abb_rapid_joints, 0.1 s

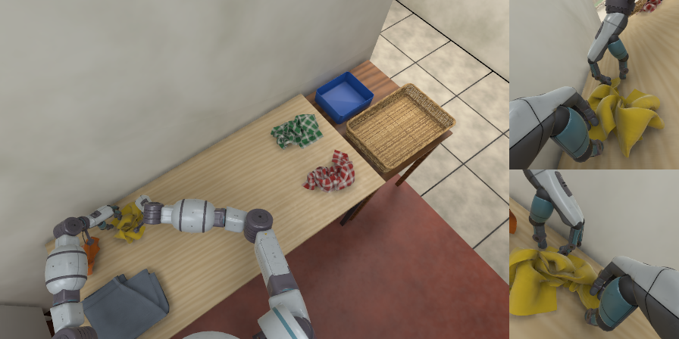R joints 94 20 -65 82 33 -73 50, 902 26 22, 4 1 -100, 99 11 4, 30, tips 21 33 154, 30 83 154, 6 83 155. L joints 105 31 -73 53 104 -61 -53, 957 196 24, 2 -2 -100, -44 90 -3, 30, tips 21 -33 153, 30 -83 154, 6 -84 155. Torso joints 377. Base. Camera 175 -168 1500, 38 -22 -90, -56 -83 -4
T_ROB_R: MoveAbsJ [93.8,20.0,-64.9,82.2,32.9,-73.5,49.6], vmax, fine, tool0;
T_ROB_R: g_MoveTo 29.5;
T_ROB_R: Set_thumb [21.3,33.3,153.6];
T_ROB_R: Set_index [30.0,83.2,154.5];
T_ROB_R: Set_middle [5.9,83.4,154.7];
T_ROB_L: MoveAbsJ [105.0,31.3,-73.3,52.7,103.6,-61.5,-52.5], vmax, fine, tool0;
T_ROB_L: g_MoveTo 30.2;
T_ROB_L: Set_thumb [21.1,-32.7,153.4];
T_ROB_L: Set_index [30.0,-83.0,154.4];
T_ROB_L: Set_middle [5.9,-83.6,154.8];
Set_torso [377.4];
Set_base [0.0,0.0,0.0];

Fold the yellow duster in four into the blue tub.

T_ROB_R: MoveAbsJ [93.7,20.0,-65.0,82.2,32.6,-73.2,49.7], vmax, fine, tool0;
T_ROB_R: g_MoveTo 30.3;
T_ROB_R: Set_thumb [21.3,32.2,153.9];
T_ROB_R: Set_index [30.0,83.2,154.8];
T_ROB_R: Set_middle [5.9,83.3,155.1];
T_ROB_L: MoveAbsJ [104.8,31.1,-73.2,52.4,103.6,-61.4,-52.8], vmax, fine, tool0;
T_ROB_L: g_MoveTo 30.5;
T_ROB_L: Set_thumb [21.1,-32.4,152.9];
T_ROB_L: Set_index [30.0,-83.2,154.5];
T_ROB_L: Set_middle [6.0,-83.5,154.8];
Set_base [0.0,0.1,0.0];
